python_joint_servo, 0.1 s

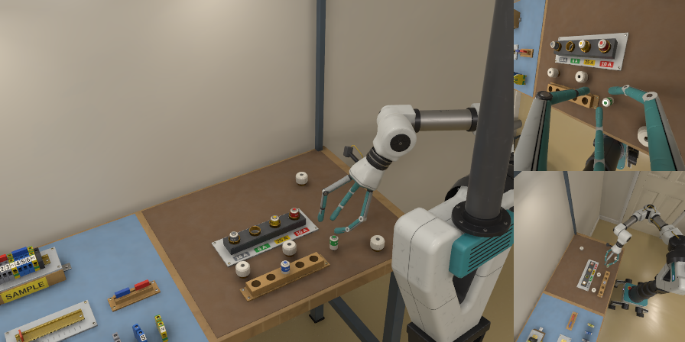R joints 67 64 -71 124 -100 61 -5, 452 -92 91, 25 45 -86, -40 -76 -51, 43, tips 0 -29 200, 24 14 200, -24 14 200. Torso joints 325. Base. Camera -413 663 1090, 69 -43 -59, -56 -83 -5
arm.servo_j([1.174, 1.123, -1.245, 2.162, -1.748, 1.071, -0.090])
arm.gripper.move(0.043)
arm.move_thumb(0.000, -0.029, 0.200)
arm.move_index(0.024, 0.014, 0.200)
arm.move_middle(-0.024, 0.014, 0.200)
torso.move(0.325)
base.move(0.000, 0.000, 0.000)

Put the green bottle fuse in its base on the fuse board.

arm.servo_j([1.145, 1.172, -1.263, 2.173, -1.702, 1.039, -0.191])
arm.gripper.move(0.042)
arm.move_thumb(0.000, -0.027, 0.200)
